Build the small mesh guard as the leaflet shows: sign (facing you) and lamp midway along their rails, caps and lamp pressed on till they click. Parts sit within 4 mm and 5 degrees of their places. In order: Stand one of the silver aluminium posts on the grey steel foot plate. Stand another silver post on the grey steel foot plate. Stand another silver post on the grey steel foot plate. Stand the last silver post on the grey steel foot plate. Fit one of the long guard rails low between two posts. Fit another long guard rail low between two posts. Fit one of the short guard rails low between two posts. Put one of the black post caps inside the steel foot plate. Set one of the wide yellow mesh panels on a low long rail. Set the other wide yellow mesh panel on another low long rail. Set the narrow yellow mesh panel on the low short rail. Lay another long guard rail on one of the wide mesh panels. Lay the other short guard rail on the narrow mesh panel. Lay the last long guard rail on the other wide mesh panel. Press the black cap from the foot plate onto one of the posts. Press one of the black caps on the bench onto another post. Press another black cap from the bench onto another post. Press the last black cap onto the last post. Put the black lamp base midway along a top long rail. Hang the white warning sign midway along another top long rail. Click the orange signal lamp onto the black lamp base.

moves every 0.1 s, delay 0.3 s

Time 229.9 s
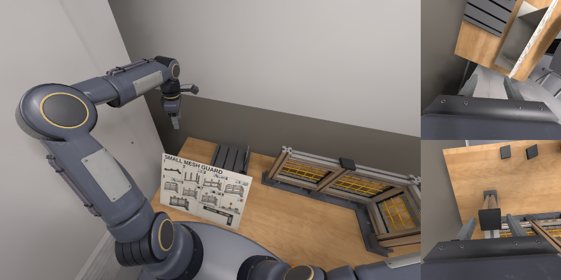C548 R688635275500600500405500531070e615557252 L466612375500600500501500400060e433544304

R466509461500497500500
R466510461500497500500
R465511460500497500500
R466511462500497500500
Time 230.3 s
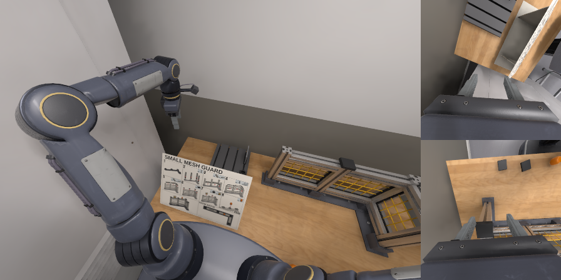C548 R678630263500600500404500528070e606547244 L466612375500600500501500400060e433544304

R466513461500497501500
R470521465500498501500
R474531470500498500500
R481540478
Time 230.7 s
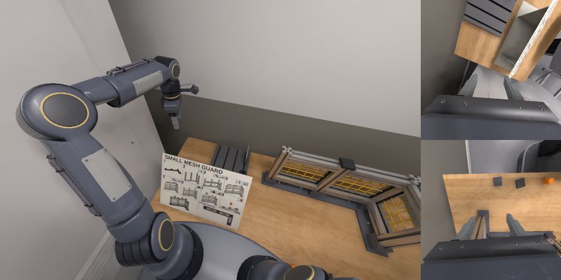C548 R663636246501600500403501524070e595540234 L466612375500600500501500400060e433544304

R487547485
R493549491
R495551495500499500500
R498551497e536524506
